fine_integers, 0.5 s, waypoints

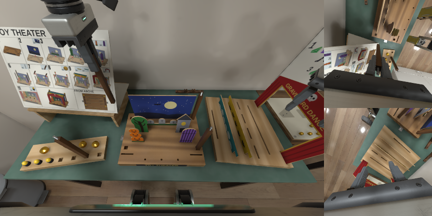R 289 -366 282, -1 0 -100, 71 71 0, 60. L 413 186 339, 0 0 -100, -100 -1 0, 13. Base. Head 0 52. Camera 115 0 527, 61 0 -79, 0 -100 0
28856,-36634,28210,-12021,-28925,-9,6024,41344,18645,33922,-22359,22060,40,1305,0,0,0,10,9088

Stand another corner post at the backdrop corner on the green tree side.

28884,-36609,28221,-12085,-28943,-6,6024,44000,15185,25331,-22339,22055,-67,5,0,6,2,5,9077
